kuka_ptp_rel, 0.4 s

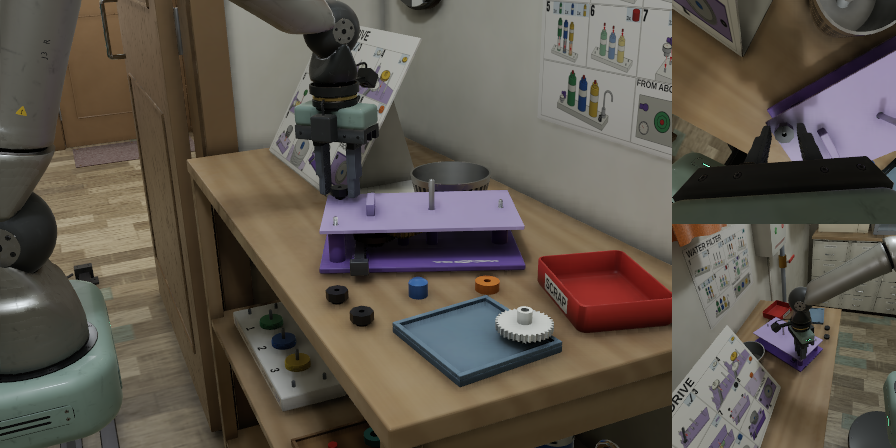R joints 8 13 13 109 -4 58 147, 487 27 882, 0 0 -100, 64 -77 0, 36. Torso joints 354. Base. Camera 128 -935 1214, 32 88 -35, 93 -36 -5

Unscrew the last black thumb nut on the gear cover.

PTP_REL {A1 0.03, A2 -0.01, A3 0.02, A4 -0.02, A5 0.00, A6 0.01, A7 0.17}
GRIP(5.3)
